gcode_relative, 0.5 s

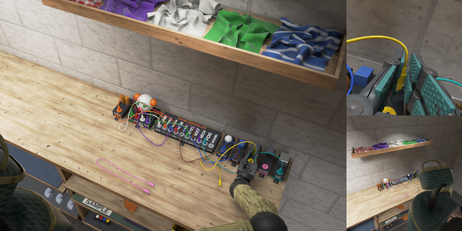R 863 -614 971, 99 -11 0, -11 -99 1, 11. Camera -117 -545 2249, 63 22 -75, 33 -94 0

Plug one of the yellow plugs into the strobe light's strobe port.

G91 G1 X-6.7 Y1.1 Z-23.1 A0.1 B-0.1 C-0.1 S0.0
